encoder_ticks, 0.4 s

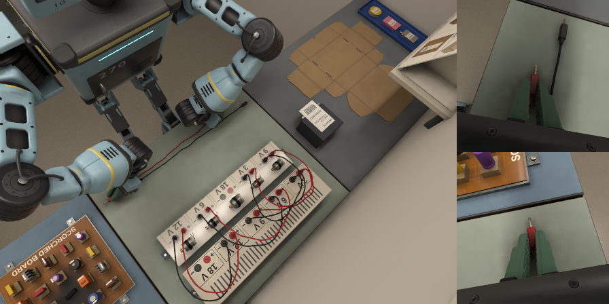R joints 123 28 -135 124 75 -95 7, 355 -289 16, 2 -68 -74, -100 -3 0, 10. L joints 123 10 -131 116 91 -91 16, 339 193 16, -2 67 -74, 100 3 0, 10. Torso joints 415. Base. Camera 721 -186 923, -24 30 -92, 66 74 7
3443,2364,517,3456,2906,967,2124,10,3444,2159,554,3373,3079,1009,2229,10,415,0,0,2048

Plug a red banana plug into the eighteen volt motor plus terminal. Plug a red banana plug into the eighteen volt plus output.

3492,2428,542,3502,2917,996,2083,0,3485,2220,587,3430,3076,1035,2211,0,415,0,0,2048
